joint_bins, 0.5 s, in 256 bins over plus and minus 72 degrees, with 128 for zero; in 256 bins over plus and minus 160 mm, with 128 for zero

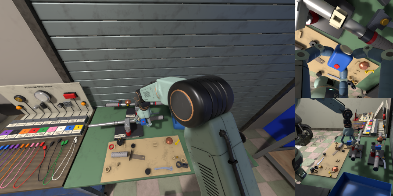R joints -23 31 90 -4 52 110, 487 214 156, 0 0 -100, 10 -99 0, 41, tips 0 -31 138, 24 14 132, -24 13 133. Torso joints 279. Base. Camera 57 207 740, 77 -2 -64, -3 -100 0

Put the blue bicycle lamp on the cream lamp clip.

125 140 99 128 144 130 47 128 129 127 129 128 129 128 128 128 128 128 128 128
